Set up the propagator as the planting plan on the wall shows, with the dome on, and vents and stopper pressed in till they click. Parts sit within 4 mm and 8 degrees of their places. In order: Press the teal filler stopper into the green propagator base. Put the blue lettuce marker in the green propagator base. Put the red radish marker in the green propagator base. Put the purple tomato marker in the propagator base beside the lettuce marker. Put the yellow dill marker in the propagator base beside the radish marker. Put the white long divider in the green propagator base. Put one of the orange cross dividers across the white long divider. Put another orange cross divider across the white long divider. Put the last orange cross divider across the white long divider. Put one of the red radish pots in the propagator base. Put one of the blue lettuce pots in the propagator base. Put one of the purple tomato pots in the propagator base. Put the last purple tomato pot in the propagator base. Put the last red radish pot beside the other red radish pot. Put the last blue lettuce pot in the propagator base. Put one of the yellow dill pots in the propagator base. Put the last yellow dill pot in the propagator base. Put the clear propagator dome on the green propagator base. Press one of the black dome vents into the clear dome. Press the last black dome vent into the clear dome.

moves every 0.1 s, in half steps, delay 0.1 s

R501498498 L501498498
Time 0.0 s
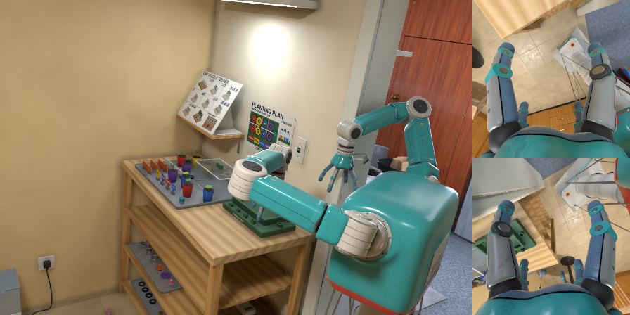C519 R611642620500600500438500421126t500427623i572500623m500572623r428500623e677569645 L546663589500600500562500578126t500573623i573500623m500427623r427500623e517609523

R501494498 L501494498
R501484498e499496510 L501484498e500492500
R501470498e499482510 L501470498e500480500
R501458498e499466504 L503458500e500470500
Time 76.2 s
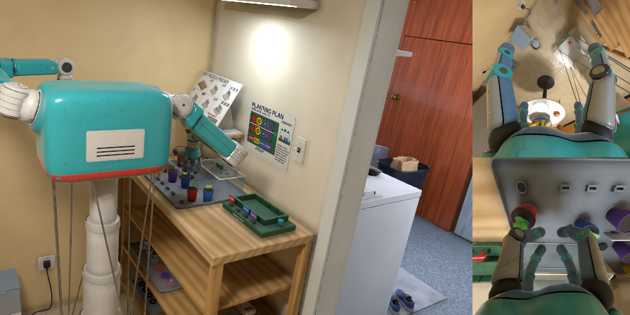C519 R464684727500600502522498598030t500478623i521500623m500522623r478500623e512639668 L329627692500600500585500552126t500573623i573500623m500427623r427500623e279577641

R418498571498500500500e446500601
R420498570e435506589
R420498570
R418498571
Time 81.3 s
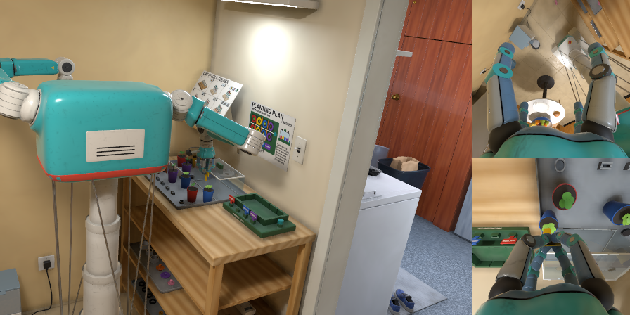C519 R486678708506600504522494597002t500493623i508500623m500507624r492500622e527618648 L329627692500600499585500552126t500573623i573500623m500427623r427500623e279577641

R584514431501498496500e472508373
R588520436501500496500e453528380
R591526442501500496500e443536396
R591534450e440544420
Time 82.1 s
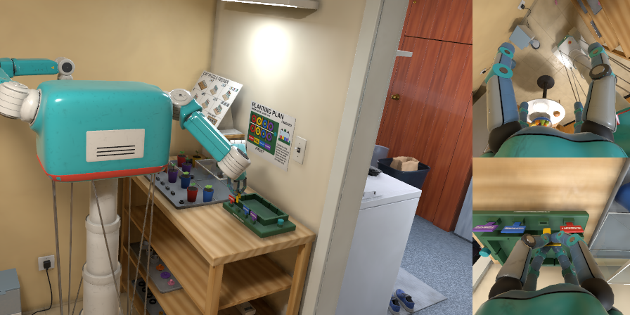C519 R522690684509599506520492598002t500493623i508500623m500507624r492500622e509629609 L329627692500600499585500552126t500573623i573500623m500427623r427500623e279577641

hold
R500498500500500498500
hold
hold
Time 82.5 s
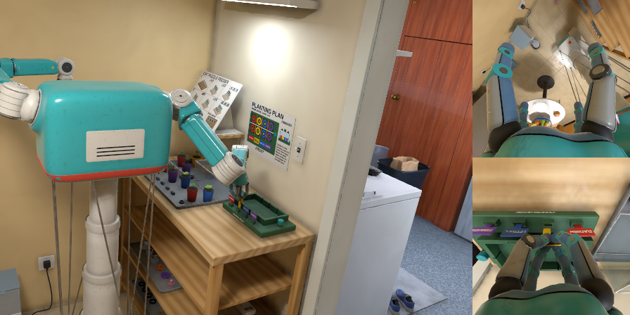C519 R524694683510599506520492598002t500493623i508500623m500507624r492500622e506633608 L329627692500600499585500552126t500573623i573500623m500427623r427500623e279577641

hold
hold
R499498502
hold
Ri484499490m501482489r513499492
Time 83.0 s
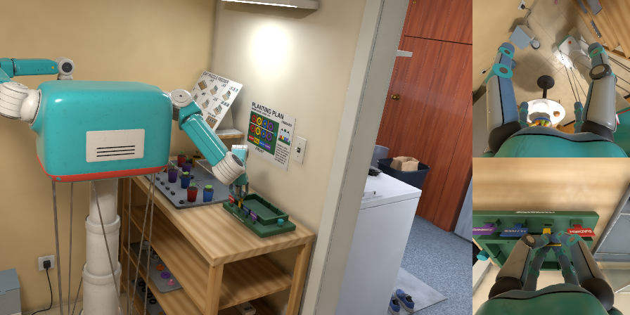C519 R524694684510599506520492598002t500493623i508500623m500507624r492500622e506633609 L329627692500600500585500552126t500573623i573500623m500427623r427500623e279577641

hold
hold
R501498498500500502500i484499490m501482489r513499492
R501500498501500512500i484499490m501482489r513499492
R503500495501500520500m501482489r513499492
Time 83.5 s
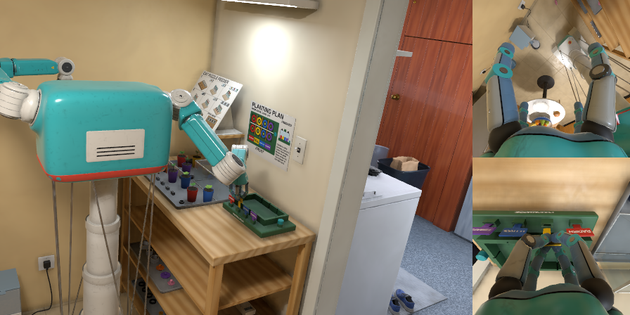C519 R524694684509599506520492598002t500493623i508500623m500507624r491500622e506633609 L329627692500600499585500552126t500573623i573500623m500427623r427500623e279577641

R503504497501500514500m501482489r513499492
R501508498m501482489r513499492
R500510498m501482489r513499492
R500508500m502482489r513499492
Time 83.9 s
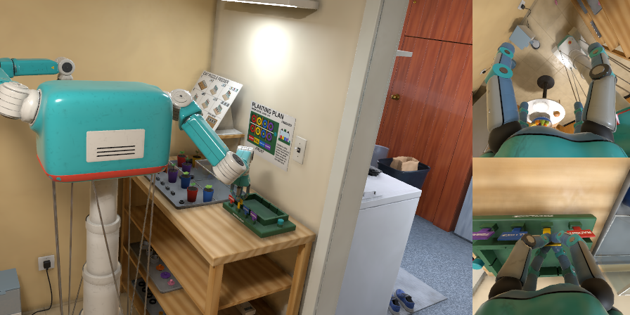C519 R524695683500600507521494598002t500493623i508500623m500507624r491500622e507633609 L329627692500600499585500552126t500573623i573500623m500427623r427500623e279577641

R500510500m502482489r513499492
R500510500m502482489r513499492
R500510500m502482489r513499492
R500508500i484499489m502482489r513499492
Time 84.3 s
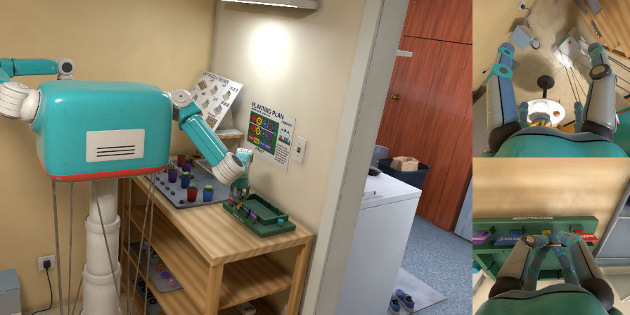C519 R524698683500600507521493598002t500493623i508500623m500507624r491500622e506634609 L329627692500600499585500552126t500573623i573500623m500427623r427500623e279577641

R500506500i484499489m502482489r513499492
Ri484499489m502482489r513499492
R500502498i484499490m502482489r513499493
R502498500i484499490m502482489r513499493
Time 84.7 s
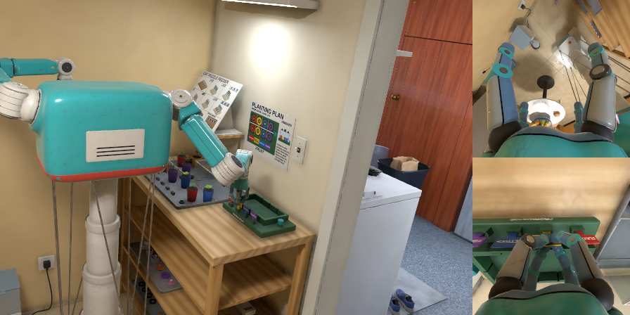C519 R524699684500600507521493598001t500493623i508500622m500507624r492500622e506635610 L329627692500600500585500552126t500573623i573500623m500427623r427500623e279577641

Ri484499490m502482489r513499493
Ri484499490m502482489r513499492
Ri484499490m502482489r513499492
Ri484499490m502482489r513499492
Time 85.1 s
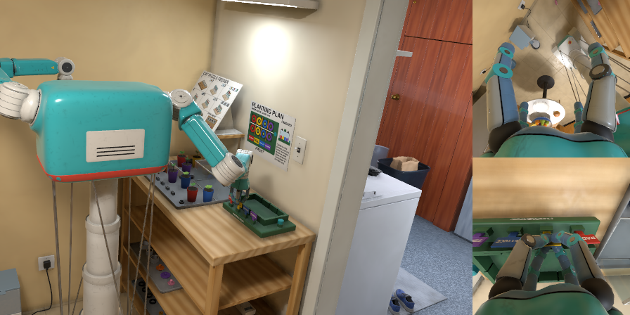C519 R524699684500600507521494598001t500493623i508500622m500508624r491500622e506635610 L329627692500600499585500552126t500573623i573500623m500427623r427500623e279577641

Ri484499490m502482489r513499492
R500500498t500506497i491499495m501490495r507499496
Rt500501500i499500500m500499500r501500500
Rt500499500i501500500m500501500r499500500
Rt500497500i502500500m500502500r498500500
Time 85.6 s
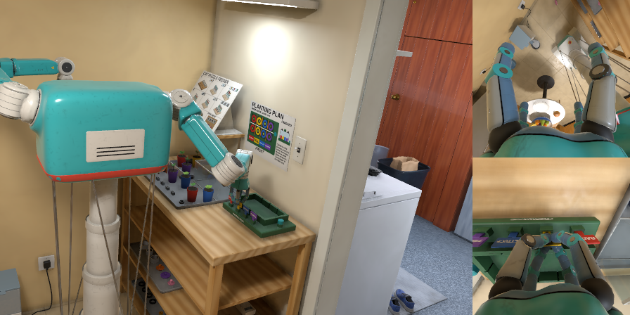C519 R524699683500600507521493598003t500492623i509500623m500508624r491500622e506635610 L329627692500600499585500552126t500573623i573500623m500427623r427500623e279577641

Rt500496499i503500499m500503499r496500499
Rt500492499i507500499m500509499r492500500
R500498500t500486499i515500499m500516498r485500500
R500496500t500490500i512500500m500513499r489500501
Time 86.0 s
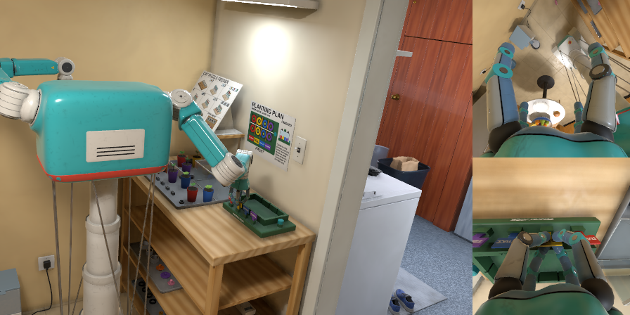C519 R524699683500600507521494598011t500487623i512500622m500512623r487500622e506635609 L329627692500600499585500552126t500573623i573500623m500427623r427500623e279577641

R500484500i507500501m500507500r494500501
R502464500e503492495
R494448510e497506503
R474442531e503516522
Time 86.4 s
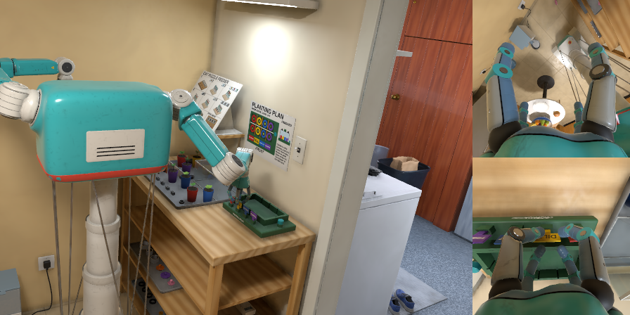C519 R524696683500600507521493598032t500477623i523500623m500523623r477500623e506634609 L329627692500600499585500552126t500573623i573500623m500427623r427500623e279577641

R457444553e514518544
R445454571498500500500e529510563
R438466578m500499500e533510579
R435474581498502500500e525516589
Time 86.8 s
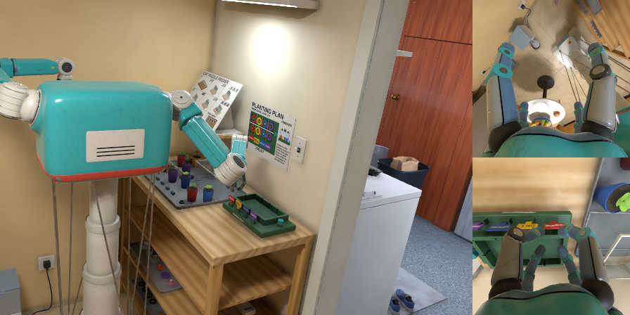C519 R516684694500600506521494598032t500477623i523500623m500523623r477500623e509637618 L329627692500600500585500552126t500573623i573500623m500427623r427500623e279577641

R435480581498502500500e531502596
R433484584498500500500e536486602
R433488584e532480608
R433490582499500502500e515488609
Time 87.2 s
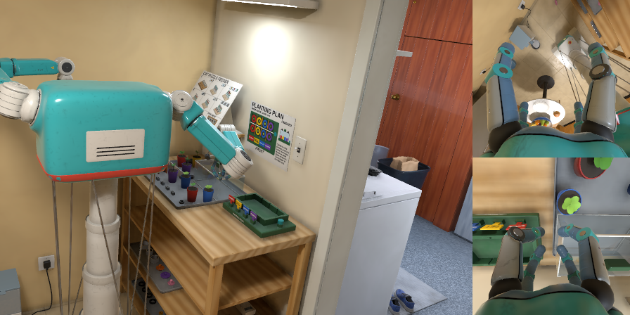C519 R501680712500600504522496598031t500477623i523500623m500522623r477500623e516637638 L329627692500600500585500552126t500573623i573500623m500427623r427500623e279577641

R433492582e506486612
R433494582498500500500e491492611
R433496582498500500500
R431498582e467502604
